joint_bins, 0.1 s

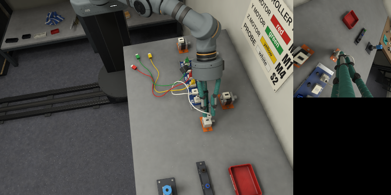R joints -25 -17 78 23 -48 64 -52, 765 416 80, 60 -2 -80, 80 0 60, 19. Torso joints 776. Camera 1068 222 774, -51 -3 -86, 13 99 -11

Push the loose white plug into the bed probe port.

126 130 129 127 128 128 128 13 128
